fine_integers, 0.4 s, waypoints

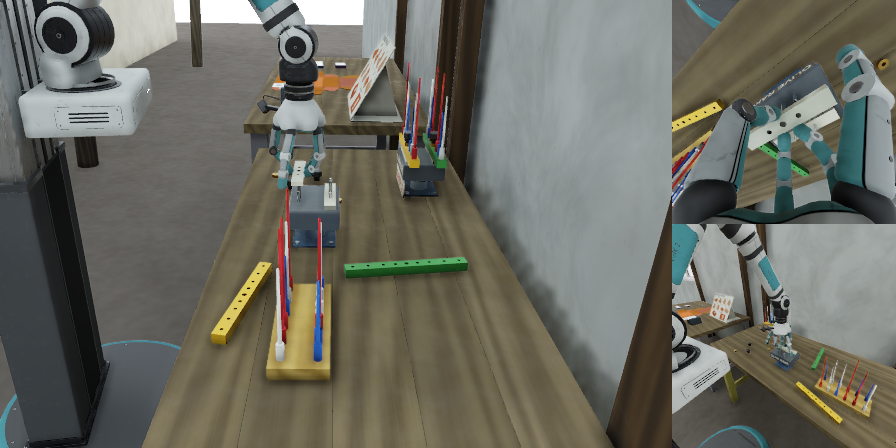R 491 -122 158, 0 0 -100, 99 -17 0, 24, tips 0 -20 146, 89 -29 145, 12 16 146, -11 16 146, -89 -29 145. Base. Camera 361 -1269 561, 16 89 -42, 98 -17 2
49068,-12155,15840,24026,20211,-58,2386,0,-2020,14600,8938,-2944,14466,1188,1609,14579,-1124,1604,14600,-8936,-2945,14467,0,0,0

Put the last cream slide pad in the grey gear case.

49046,-12219,14848,24054,20182,-67,920,0,-1489,14373,8913,-2934,14477,956,1196,14383,-873,1179,14391,-8913,-2936,14477,3,1,0
